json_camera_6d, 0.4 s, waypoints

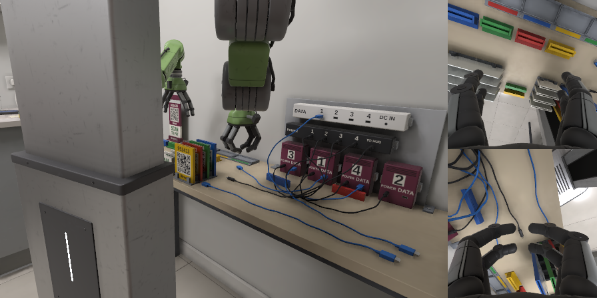R 55 9 894, -3 96 27, -88 11 -47, 18, tips 19 -17 131, 18 17 131, -18 17 131, -18 -17 131. L -211 -164 1202, -2 96 28, 89 15 -44, 126, tips 18 74 147, 18 -74 147, -18 -74 147, -18 74 147. Base. Camera 367, 2 -97 -26
{"right": {"position": [0.055, 0.009, 0.894], "rotation": [0.483, 0.245, -0.841, -0.875, 0.107, -0.471], "gripper": 0.018, "thumb": [0.019, -0.017, 0.131], "index": [0.018, 0.017, 0.131], "middle": [-0.018, 0.017, 0.131], "ring": [-0.018, -0.017, 0.131]}, "left": {"position": [-0.211, -0.164, 1.202], "rotation": [0.461, -0.241, 0.854, 0.887, 0.150, -0.436], "gripper": 0.126, "thumb": [0.018, 0.074, 0.147], "index": [0.018, -0.074, 0.147], "middle": [-0.018, -0.074, 0.147], "ring": [-0.018, 0.074, 0.147]}, "base": [0.000, 0.000, 0.000]}

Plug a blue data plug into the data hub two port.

{"right": {"position": [-0.037, 0.100, 0.911], "rotation": [0.744, 0.203, -0.637, -0.667, 0.178, -0.723], "gripper": 0.018, "thumb": [0.018, -0.017, 0.131], "index": [0.018, 0.017, 0.131], "middle": [-0.018, 0.017, 0.131], "ring": [-0.018, -0.017, 0.131]}, "left": {"position": [-0.211, -0.164, 1.202], "rotation": [0.461, -0.242, 0.854, 0.887, 0.150, -0.437], "gripper": 0.126, "thumb": [0.018, 0.074, 0.147], "index": [0.018, -0.074, 0.147], "middle": [-0.018, -0.074, 0.147], "ring": [-0.018, 0.074, 0.147]}, "base": [0.000, 0.000, 0.000]}
